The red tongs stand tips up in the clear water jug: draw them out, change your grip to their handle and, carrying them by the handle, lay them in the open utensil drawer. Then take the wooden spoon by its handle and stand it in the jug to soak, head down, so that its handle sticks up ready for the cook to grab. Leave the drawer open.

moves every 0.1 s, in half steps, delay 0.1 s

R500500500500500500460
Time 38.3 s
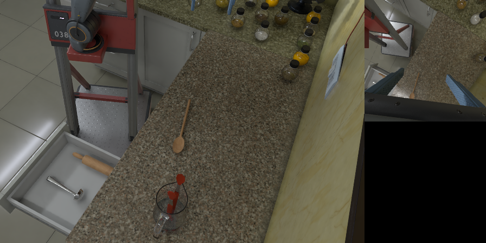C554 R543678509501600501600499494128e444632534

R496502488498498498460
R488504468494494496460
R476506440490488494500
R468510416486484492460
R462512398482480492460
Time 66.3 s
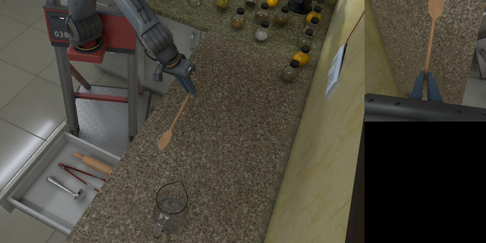C554 R528716440549587507429536560011e430632517

R492418418512516474500
R492420416512518474500
R490420416512518474500
R488422414512518474500
R486424412514518474500
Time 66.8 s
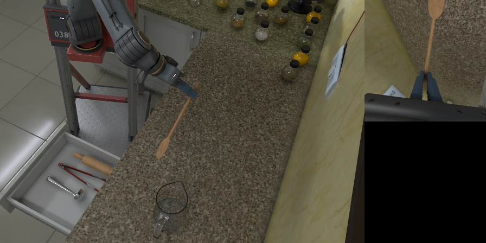C554 R526694418569572507448542574011e429634507

R486426410514518474500
R484428406514518474500
R484430404512520472500
R484432404512520472500
R484436402514520472500
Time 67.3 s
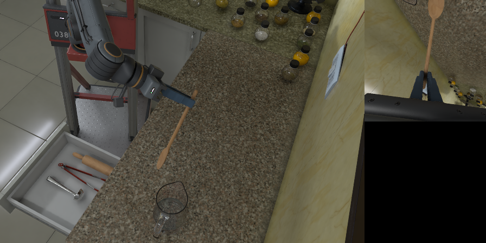C554 R522675394584554503471541586011e428641493

R484440398514520470500
R486444394514520470500
R490448390514520470500
R496458390514520470500
R498466396514520470500
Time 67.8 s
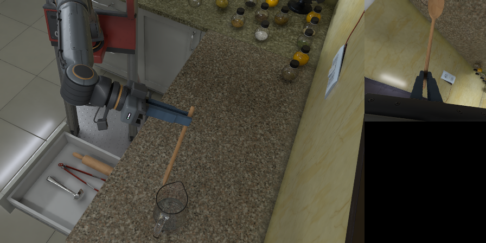C554 R519660367595532494495533594011e427653474

R502476416510516476500
R502484440506512484500
R504492468504508492500
R502498490502504496500
R502500500
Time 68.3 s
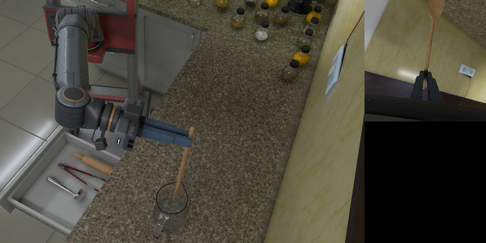C554 R519656351597518486509525596011e428667461

hold
R500502500
R498518498
R494538496502502496500
R490562494504504494500
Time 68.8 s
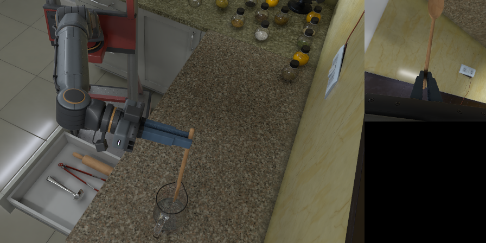C554 R519658351597518486510525596011e428666462

R488576494504506492500
R486584494506508490500
R482584494506508490500
R480582492506508490500
R482582492506506490500
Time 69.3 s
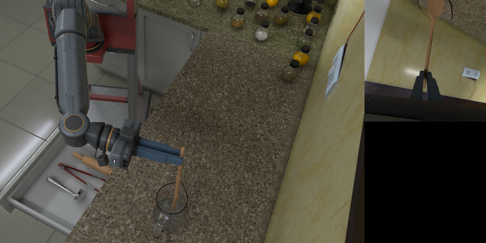C554 R515678349598510480518519596011e425661466

R486584494506506490500
R490584498504504494500
R496582502502502498500
R500576504
R502560504
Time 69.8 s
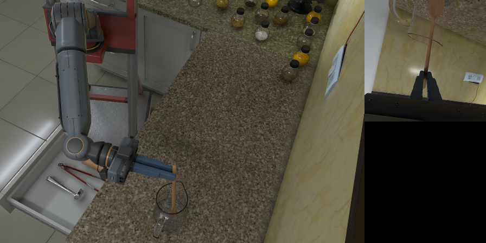C554 R512700348597505476523515596011e425664463

R502544502
R502532502
R500528500500500500540
R500514500500500498540
R500506500500500500540
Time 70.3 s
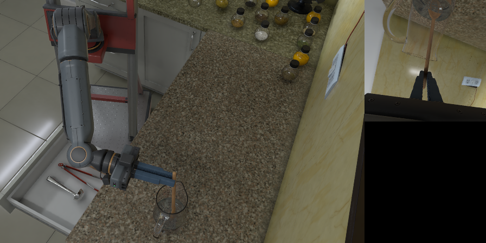C554 R513709348597504477523515596011e425667461

R500506500500500500540
R500504500500500500535
hold
R500498500
hold
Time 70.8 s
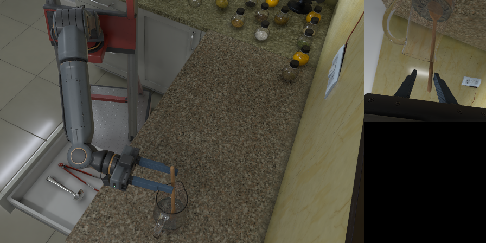C554 R513710348597504477523515596052e425668461

hold
hold
hold
hold
R484492504
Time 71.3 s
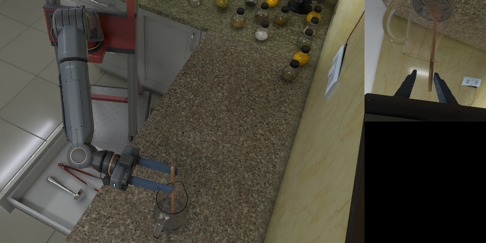C554 R513710348597504476523515596052e425668461

R464486510
R436476516
R422472520
R412466522
R418468522
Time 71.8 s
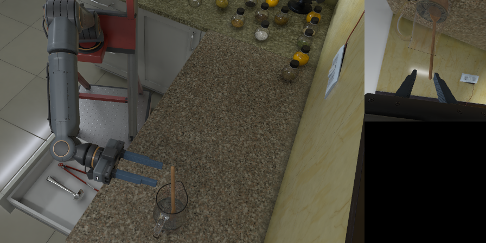C554 R499705351597504476523515596052e420662464

R432474516
R454482512
R478492506
hold
R500502500502500500500
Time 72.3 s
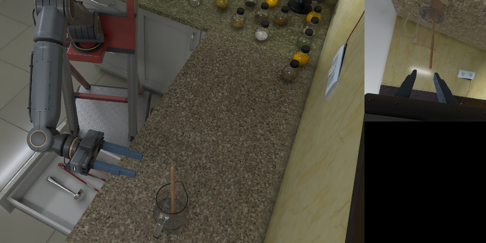C554 R486700355597504476523515596052e413657469

R500500500
hold
hold
hold
hold
